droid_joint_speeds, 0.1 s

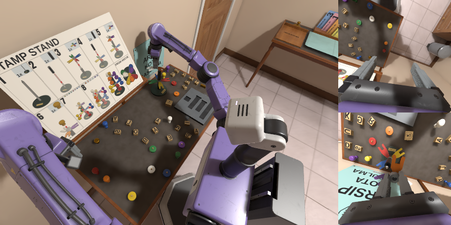R joints 117 48 79 48 -29 -139 36, 580 -476 1003, -1 0 -100, -29 96 0, 26. L joints 156 21 39 57 26 -147 78, 493 252 1196, 0 0 -100, 0 100 0, 94. Torso joints 596. Base. Camera 209 272 1673, 18 -55 -81, -91 -41 8

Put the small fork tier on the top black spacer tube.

[-0.13, 0.15, 0.03, 0.22, -0.20, 0.23, -0.10, 1.00, -0.03, 0.02, 0.00, -0.02, -0.02, 0.00, -0.03, 0.00, 0.000, 0.000, 0.000, 0.00]
